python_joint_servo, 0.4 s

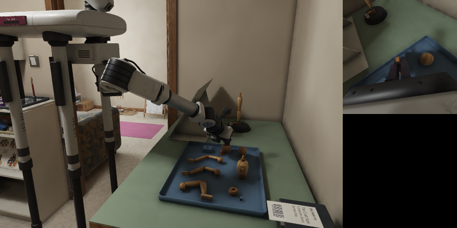R joints 62 105 -116 113 -37 19 -59, 749 57 60, 32 68 -66, 90 -43 0, 7. Torso joints 669. Base. Camera 786 -991 477, -25 93 -28, 96 26 -1
arm.servo_j([1.088, 1.840, -2.020, 1.971, -0.641, 0.339, -1.027])
arm.gripper.move(0.007)
torso.move(0.669)
base.move(0.000, 0.000, 0.000)

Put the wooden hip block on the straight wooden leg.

arm.servo_j([1.052, 1.922, -1.947, 1.987, -0.596, 0.381, -0.974])
arm.gripper.move(0.000)
